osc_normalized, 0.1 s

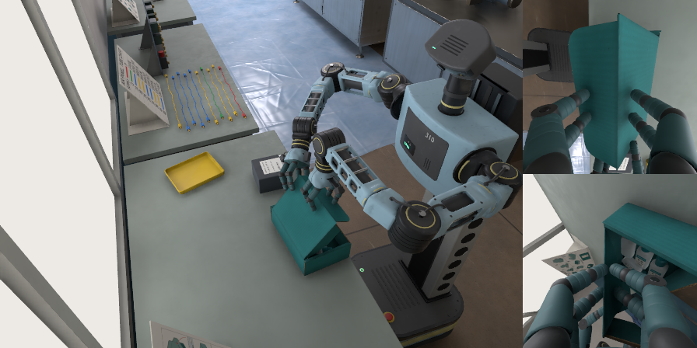R 485 -108 925, 45 71 -54, -75 -2 -66, 1, tips 19 -9 127, 19 7 129, -19 13 128, -19 -14 129. L 430 3 963, 5 0 -100, 99 9 5, 54, tips 19 35 131, 19 -35 131, -19 -35 131, -19 35 131. Base. Camera 774 723 1820, -16 -71 -68, -96 28 -6

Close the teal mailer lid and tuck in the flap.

[-0.010, -0.045, -0.004, 0.000, 0.000, 0.021, 0.59, -0.003, -0.017, 0.006, 0.000, 0.015, 0.004, 0.000, 0.023, 0.007, 0.000, -0.023, 0.004, 0.000, 0.000, 0.000, 0.000, 0.000, 0.000, 0.02, 0.000, 0.000, 0.000, 0.000, 0.000, 0.000, 0.000, 0.000, 0.000, 0.000, 0.000, 0.000, 0.000, 0.000, 0.000]
